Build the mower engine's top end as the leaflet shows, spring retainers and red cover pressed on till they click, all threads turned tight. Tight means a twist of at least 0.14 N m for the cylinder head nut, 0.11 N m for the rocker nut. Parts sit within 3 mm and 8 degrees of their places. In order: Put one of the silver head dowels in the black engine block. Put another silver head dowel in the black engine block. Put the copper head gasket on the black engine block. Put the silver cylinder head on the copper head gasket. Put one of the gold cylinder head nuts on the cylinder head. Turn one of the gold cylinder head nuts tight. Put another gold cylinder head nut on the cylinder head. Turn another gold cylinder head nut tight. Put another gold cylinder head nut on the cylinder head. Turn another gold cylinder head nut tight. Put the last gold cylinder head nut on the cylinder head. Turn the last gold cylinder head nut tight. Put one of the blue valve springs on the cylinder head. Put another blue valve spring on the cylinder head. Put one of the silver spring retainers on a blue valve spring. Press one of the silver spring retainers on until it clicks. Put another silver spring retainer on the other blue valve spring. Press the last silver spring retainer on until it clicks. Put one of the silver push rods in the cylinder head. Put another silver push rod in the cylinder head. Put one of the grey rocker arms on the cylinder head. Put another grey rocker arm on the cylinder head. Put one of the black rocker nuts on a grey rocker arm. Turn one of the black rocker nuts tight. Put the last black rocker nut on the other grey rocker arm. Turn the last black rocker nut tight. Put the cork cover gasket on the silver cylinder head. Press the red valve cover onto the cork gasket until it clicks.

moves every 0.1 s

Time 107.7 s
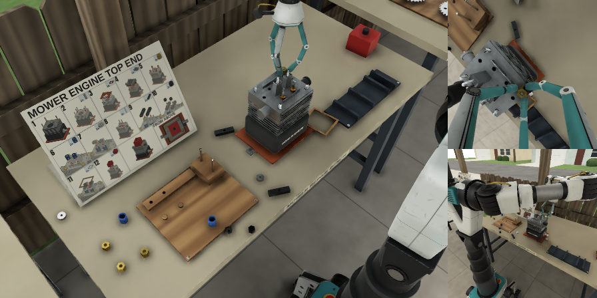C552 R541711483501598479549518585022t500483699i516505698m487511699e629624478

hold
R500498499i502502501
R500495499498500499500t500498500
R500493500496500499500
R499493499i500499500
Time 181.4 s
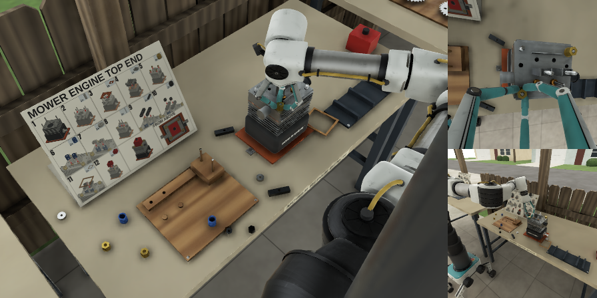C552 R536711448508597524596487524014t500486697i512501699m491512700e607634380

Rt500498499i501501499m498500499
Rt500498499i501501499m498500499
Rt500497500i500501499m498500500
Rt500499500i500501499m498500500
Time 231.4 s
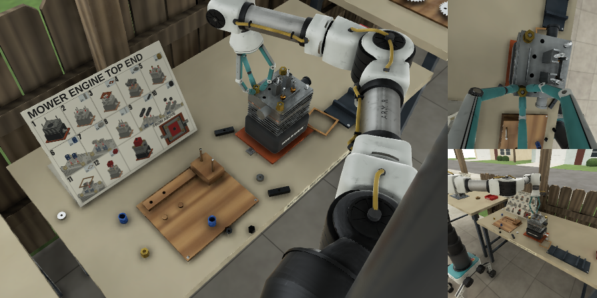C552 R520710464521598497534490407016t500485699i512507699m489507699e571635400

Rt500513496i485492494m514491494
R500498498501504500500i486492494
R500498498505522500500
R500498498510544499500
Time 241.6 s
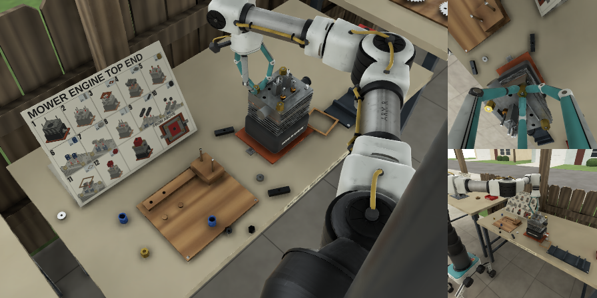C552 R520711464520598497530496595014t500487698i511507699m488507699e571637400

Rt500508498i488494496m513490494
Rt500509497i486493495m514489493
Rm515489493
R500499498501503500500t500513496i482491493m519487491
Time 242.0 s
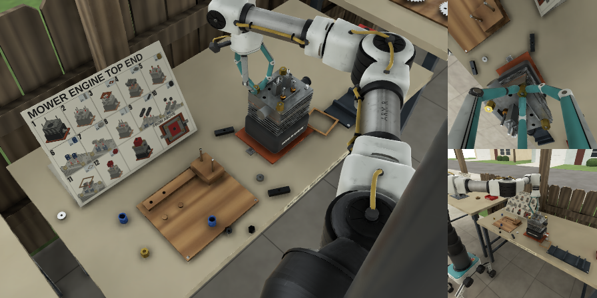C552 R520711464520598497530496595014t500487698i511507699m488507699e572637400

R500499498502511500500t500518493i475487489m525483487e496498502
R500499498504520499500t500519493i474487489m526483486
R500498498505526499500t500512496i482491493m519487491
R500498498506529499500t500513496i481490493m521486490
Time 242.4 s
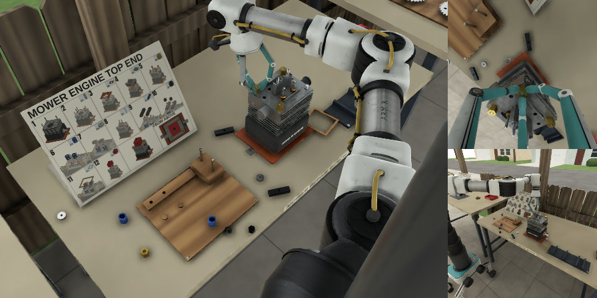C552 R520711464520598497545493589013t500488698i510508699m488507699e571636400

R501498498507531499500t500512496i483491493m519487490
R501498497507531499500i482491493
R501498497507531499500
R500498498507531499500
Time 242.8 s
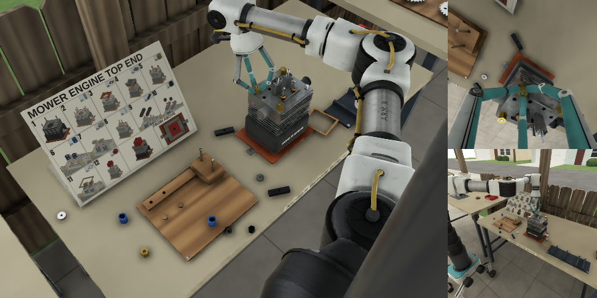C552 R520711464520598497571487569013t500488698i511507699m489508699e572636400

R500498498507531499500i479491492m520485490
R500498498507532498500t499515495i476490490m522483489
R500498498506532498500t500517494i473489488m524481487
R500498498506529499500t500518493i470489487m524479486e497499501
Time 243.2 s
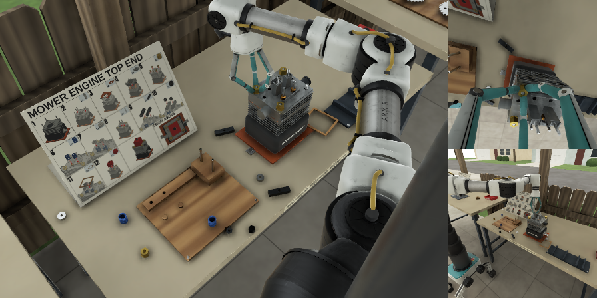C552 R520711464520598497590482541013t500488698i512506699m491509699e572637400

R500498498504521499500i470490487
Ri470492487m523478486
hold
R500498499501502500500t500517494i469493487m522476486
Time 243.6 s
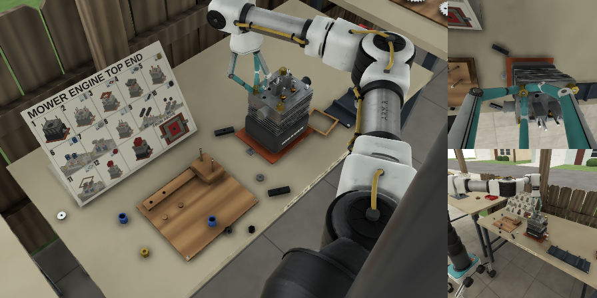C552 R520711464520598497595481524013t500488698i513505699m492510699e571636400

hold
Ri468494487m521475486
R500498498501503499500
R500498498502509499500
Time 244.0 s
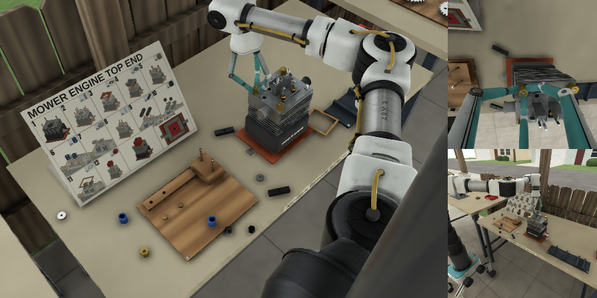C552 R520711464520598497596481523013t500488698i513506699m491509699e572636400

R500498498504517499500
R500498499505523499500i467495487m520474486
R501498499505525499500
R501498499504519499500
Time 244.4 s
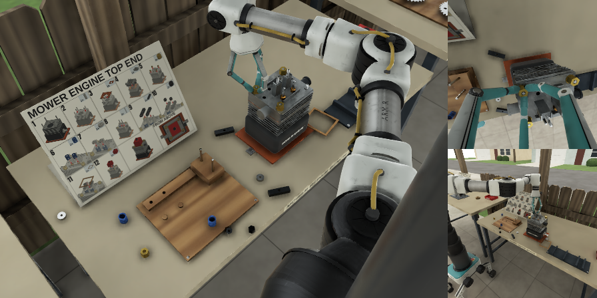C552 R520711464520598497598480503013t500488698i513505699m491509699e572637400

Ri466497486m519473486
hold
hold
Ri465498487m518472486
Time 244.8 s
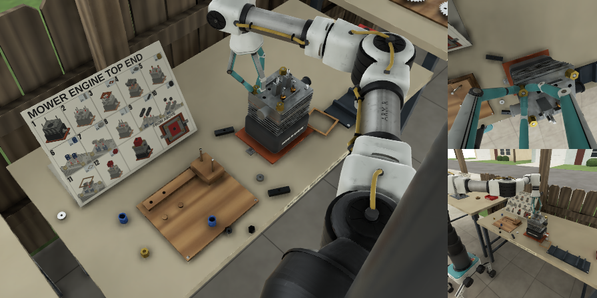C552 R520711464520598497598480494013t500488698i513505699m491510699e572637400

R501498498
Rt500512496i476497491m515481491
Rt500503499i493500498m504494498
Rt500499500i501500500m499500500
Rt500499500i501501500m498501500
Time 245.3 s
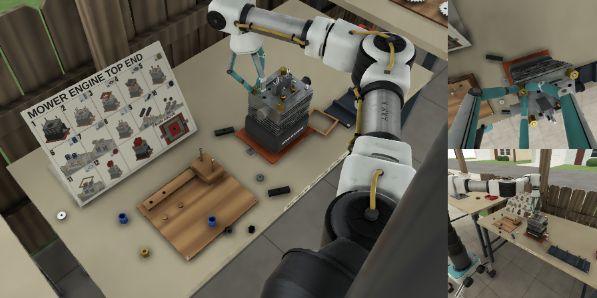C552 R520711464520598498598479493017t500486698i515505700m491510699e572637400

Rt500499500i501502500m498501500
R500499499t500499500i501502500m498501500
Rt500497500i502503500m497501500
hold
Ri501501500m498501500
